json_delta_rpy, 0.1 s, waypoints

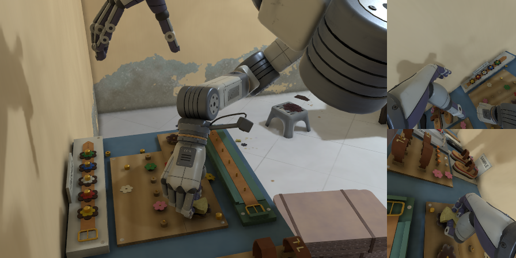R 530 39 11, 0 0 -100, 43 90 0, 5, tips 17 31 106, 18 58 109, 7 43 72, -9 40 64, -21 39 58. L 611 27 355, 0 0 -100, -100 0 0, 96, tips 15 12 123, 21 -106 124, 4 -106 125, -13 -107 122, -28 -104 102. Base. Camera 608 659 546, -12 -87 -48, -99 14 -1

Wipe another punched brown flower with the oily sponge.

{"right": {"position": {"x": -13.1, "y": 0.6, "z": -2.1}, "grip": 0.02, "thumb": {"thumb_x": 0.5, "thumb_y": 2.2, "thumb_z": -1.0}, "index": {"index_x": 1.2, "index_y": -4.5, "index_z": -1.9}, "middle": {"middle_x": -0.1, "middle_y": 0.2, "middle_z": -0.5}, "ring": {"ring_x": -0.1, "ring_y": 1.0, "ring_z": -1.6}, "little": {"little_x": 0.2, "little_y": 0.0, "little_z": 0.1}}, "left": {"position": {"x": 0.6, "y": 0.9, "z": -0.3}, "rotation": {"roll": 0.0, "pitch": 0.1, "yaw": 0.0}}, "base": {"forward": -0.2, "left": -0.1, "turn_left": 0.0}}
